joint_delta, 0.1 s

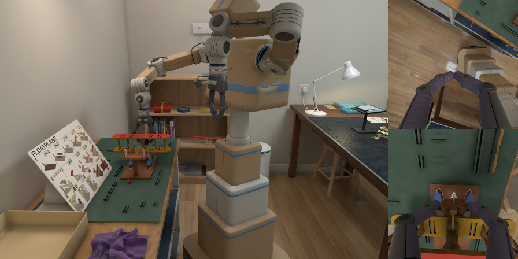R joints 74 35 -97 80 -71 -12 -16, 410 -301 111, 2 -2 -100, -86 51 -3, 49, tips 0 -33 146, 0 33 146. L joints 130 46 -114 115 -84 26 -115, 348 321 387, 0 0 -100, 0 -100 0, 0, tips 0 9 145, 0 -5 146. Torso joints 608. Base. Camera 891 1156 667, -45 -84 -31, -88 48 -1

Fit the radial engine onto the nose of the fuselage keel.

R500500500500500500500546t500473500i500527500 L500500500500500500500501t500498499i500504498 B500500500
